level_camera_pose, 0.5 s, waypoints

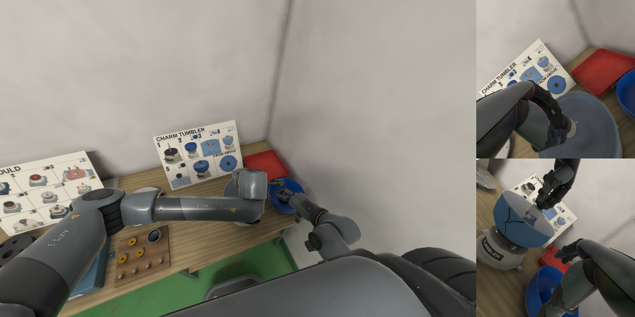R 207 617 279, -7 94 33, -50 -32 81, 96, tips 17 -13 122, 29 106 123, 6 107 125, -13 40 67. L 26 548 329, 1 100 -1, 29 -1 -96, 26, tips 16 -25 123, 26 -69 125, 6 -67 124, -14 -43 56. Base. Head -14 49. Camera 770, 0 75 66, 100 0 0
R552654320493594533450468581096t500500500i500500500m500500500r500500500 L507637332501600499529499404026t500500500i500500500m500500500r500500500 B500500500 E500500

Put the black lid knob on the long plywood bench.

R552654320493594533451468581096r500499500 L507636332500600499541500409011t503488498i499506499m500503499r500501501
